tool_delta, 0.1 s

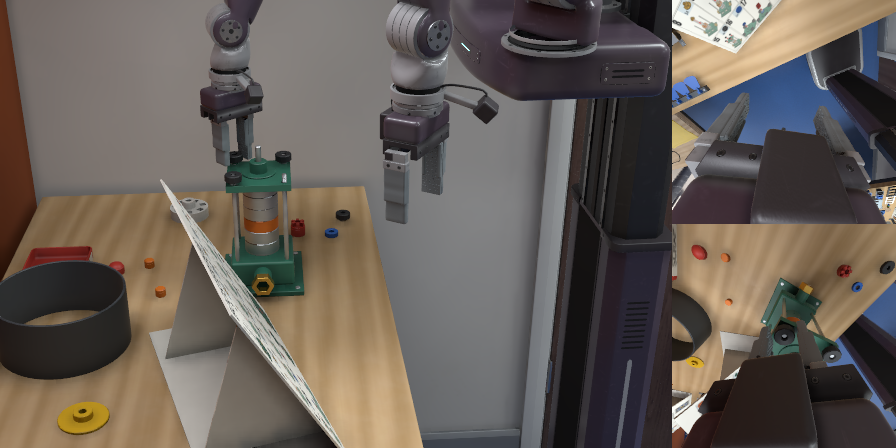R -180 637 1590, 0 100 -1, 74 1 67, 37. L 100 537 1182, 0 100 0, 50 0 86, 94. Base. Camera 855, 0 44 90, 100 1 0

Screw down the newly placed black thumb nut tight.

R500499500500500445500 L500500500 B500500500
